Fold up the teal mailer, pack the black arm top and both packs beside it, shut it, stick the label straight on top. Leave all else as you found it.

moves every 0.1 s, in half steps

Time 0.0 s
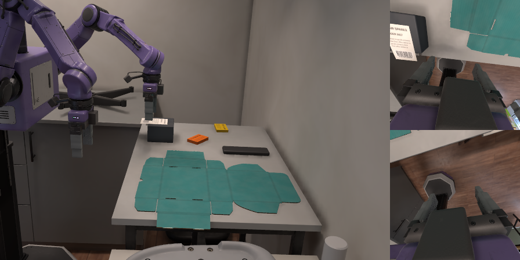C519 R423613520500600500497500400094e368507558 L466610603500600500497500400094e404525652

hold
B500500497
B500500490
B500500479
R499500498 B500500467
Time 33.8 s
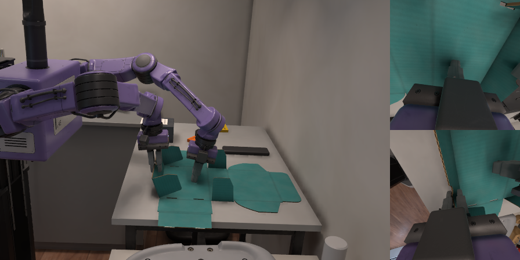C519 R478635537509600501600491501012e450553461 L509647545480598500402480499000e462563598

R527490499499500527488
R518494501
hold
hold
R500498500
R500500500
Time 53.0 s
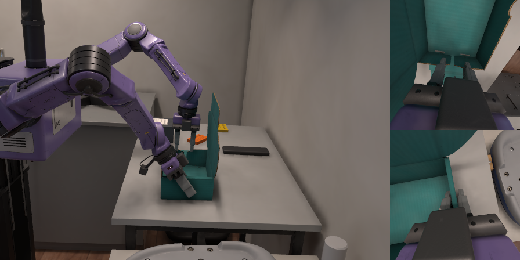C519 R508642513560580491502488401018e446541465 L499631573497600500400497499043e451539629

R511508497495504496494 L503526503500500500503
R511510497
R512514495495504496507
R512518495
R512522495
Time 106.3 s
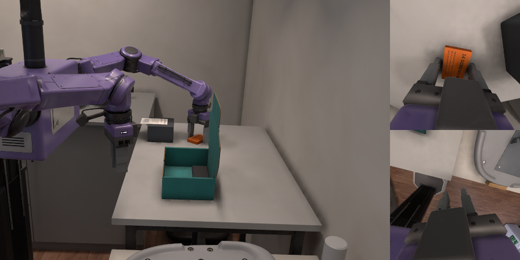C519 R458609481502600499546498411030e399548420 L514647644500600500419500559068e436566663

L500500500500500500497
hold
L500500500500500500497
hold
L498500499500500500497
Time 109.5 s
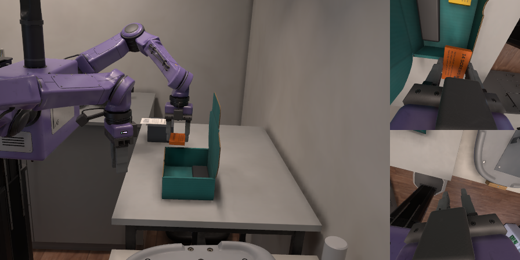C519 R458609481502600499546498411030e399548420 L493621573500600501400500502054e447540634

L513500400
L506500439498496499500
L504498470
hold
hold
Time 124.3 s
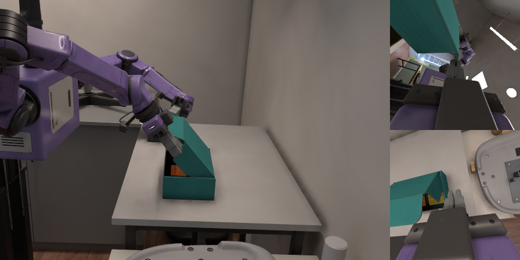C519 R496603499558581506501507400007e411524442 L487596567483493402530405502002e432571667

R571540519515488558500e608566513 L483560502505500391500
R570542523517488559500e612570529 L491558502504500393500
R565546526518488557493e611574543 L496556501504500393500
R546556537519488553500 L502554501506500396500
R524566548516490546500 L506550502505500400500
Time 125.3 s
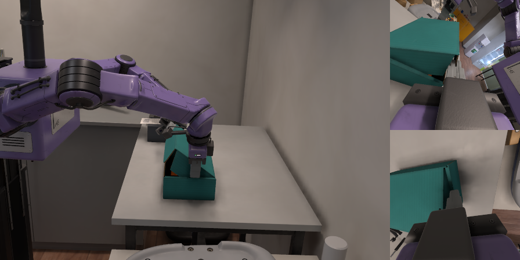C519 R509627513499596527503527404000e442547455 L486616567492518402413450498002e429576669

R497536503 L500502500499500487511
R499522502 L496498501
L495496503
L499496518
L502492538504500501512
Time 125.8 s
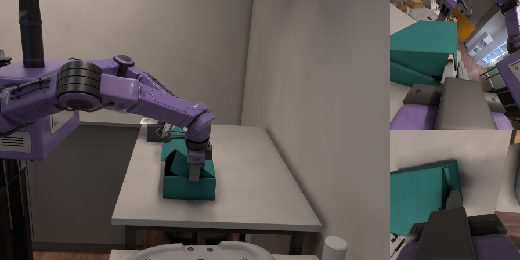C519 R508629513500596529503529404000e443548455 L485616568493518402411455498013e427576670

L506476555519504497500
L510462563537510494511
L511448551557516489500e489450503
Re504510499 L511444536568520487512
L513442520576520486500
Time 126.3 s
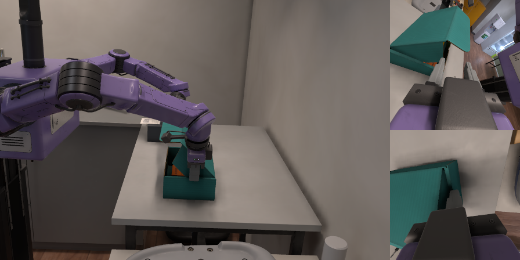C519 R508629513500596529503529404000e443548455 L486608578488542410408461494048e423569672

L513442512579522484513
L515444500579522484500
L515450483579522484513
L518460449577520484500
L521470417577520484513
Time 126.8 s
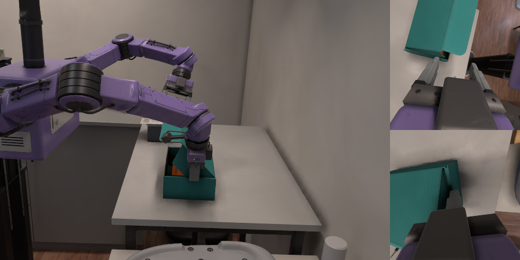C519 R508630513500596529503529404000e443548454 L488598578484584447403476491074e433551660

L523478386576520486500
L525484372573520485506e572410298
L520490381561518488500e554438311
L516494405546514490500
L509498442526508495500
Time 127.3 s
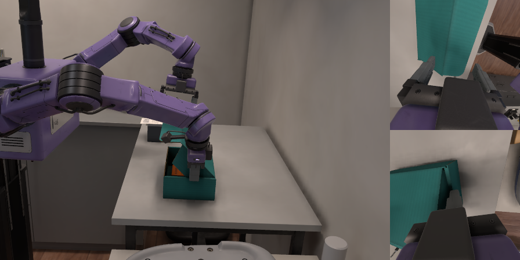C519 R508630513500596529503529404000e443548454 L491594555490599494401489496093e446533624

hold
L506502493502502499500
hold
hold
hold
hold
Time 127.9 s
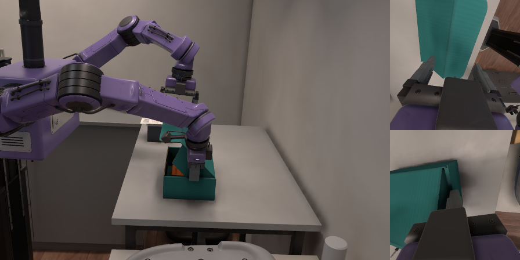C519 R508630513500596529503529404000e443548454 L492594552491600499400491498093e446532618

hold
L504502501
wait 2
L513510476501500511500
L521520454501502521500
L525546438500502529500
L525566440499504525500
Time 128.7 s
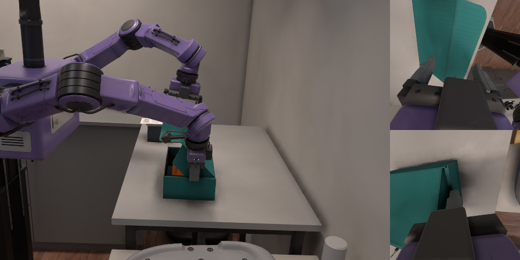C519 R508629513500596529503529404000e443548454 L494596547483599500402483498093e450536610

L517570461498502508500
L512558480499502487500
L510544494499500473500e496492524
L513536499499500465497e492484531
L516536500499500465500
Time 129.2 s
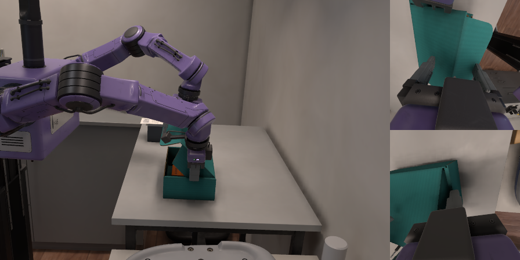C519 R508629513500596529503529404000e443548454 L496607542488599500401488499092e452540607

L521534499500500469493
L523532500501500475500
L525528501501500480495
L523526500
L516526500501500490495
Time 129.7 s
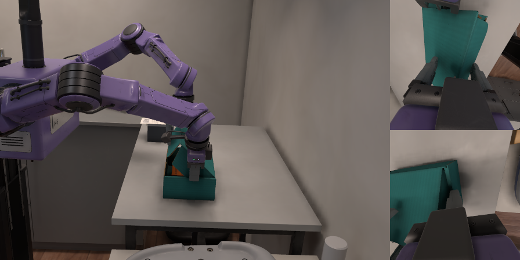C519 R508629513500596529503529404000e443548454 L499612542505600500400505499081e451539609

L504536501502500478500
L492546500502500463497
L485548500501500457500
L485544500499500466500e482474499
L492538500499500487500e498498499
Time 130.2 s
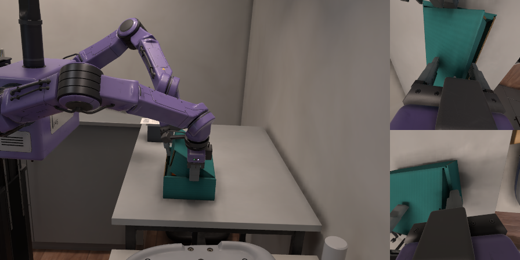C519 R508629513500596529503529404000e443548454 L498620542527596500404527499075e448534610

L496534501500500508500
L498530501501500527500
L498526501500500539507
L496524499499500548500
L494522498498500551500
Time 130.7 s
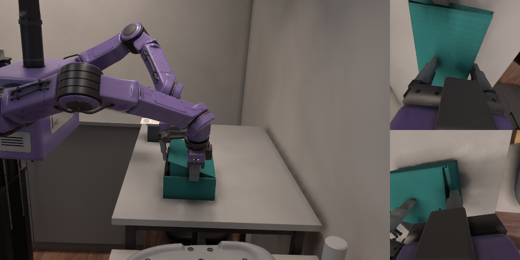C519 R508629513500596529503529404000e443548454 L496625542514599500401514499081e452539610

L494520498499500549500
L496520499499502543500
L500518500500502531500
L500516500499502518500
L501512498499500510500
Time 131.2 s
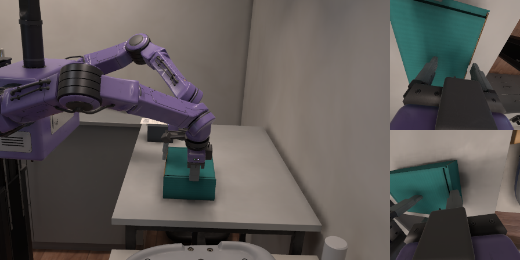C519 R508629513500596529503529404000e443548454 L495628542488599500401488499082e456548607

hold
hold
hold
R501500498498502501500 L502490499
R502478499498504501500 L502470499
R502452499 L502440499e492482506
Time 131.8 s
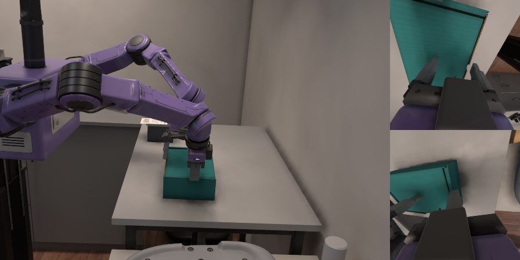C519 R509629513500596528501528404000e443548454 L495626542487599500401487499082e456548607

R499428496498504499500 L498422506498502499494
R481436472502510494500 L495434532493508488500
R459462443506518487500 L494464567487514474487
R437488406508530477500e397476385 L496488605479522457500
R424494382512536472500e365490364 L495498631474530445489e431490701
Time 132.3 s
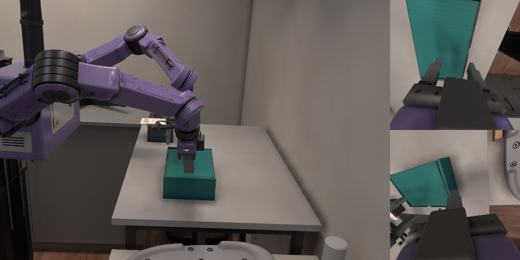C519 R503619503511595530492530405000e433541446 L496617553502600492400502507054e451540621

R427488366513540468500e343512360 L493500645469534438500e406520723
R439478359515540469500e334540370 L488500650467536437490e383558725
R457468355514540471500e337580383 L488500650467536437500e357598714
R472464351514538473500e345638393 L491498647467534437490
R482466352511536474500e362698415 L501488633471532438500
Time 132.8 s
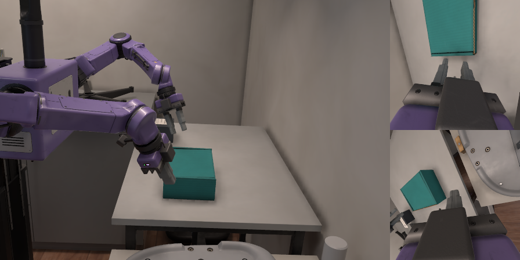C519 R492614477537587532477542412000e400551419 L494616580535588467413544524034e428552665

R488470354508532477500e388728447 L510474615474528443500
R490482369506524485500e421684478 L523468568482520460500
R492492392502514492500e451616499 L532468521
R495502426e470550502 L529480491
L520490487501500498500
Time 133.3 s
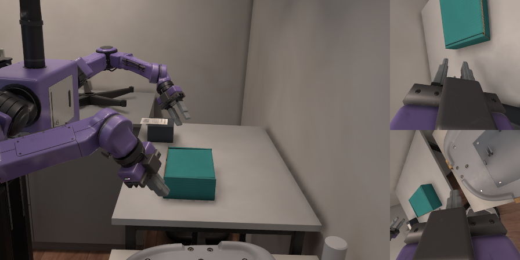C519 R490610452551580530469550419000e383584413 L499610592551571451432568527034e410568678

hold
hold
hold
hold
hold
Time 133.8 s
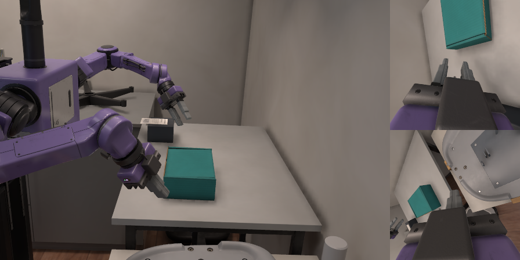C519 R490610452551581529469549419000e383585413 L499610592551571451432568527034e411567677

hold
R501500498 L498498499
R502500499 L498498501
hold
hold
